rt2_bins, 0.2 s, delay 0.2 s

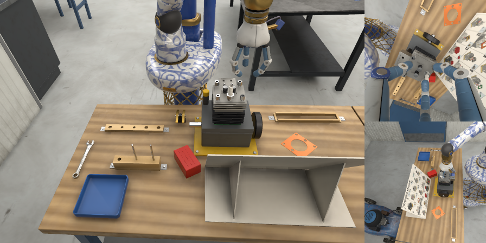R 368 347 1042, 0 1 -100, 98 21 0, 46, tips 0 -38 147, 24 14 147, -24 14 147. Base. Camera 1024 341 1450, -68 -22 -70, -26 96 -4

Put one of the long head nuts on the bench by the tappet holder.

0 125 127 127 128 128 128 216 128 131 127 125 126 127 131 126 127 128 128 128
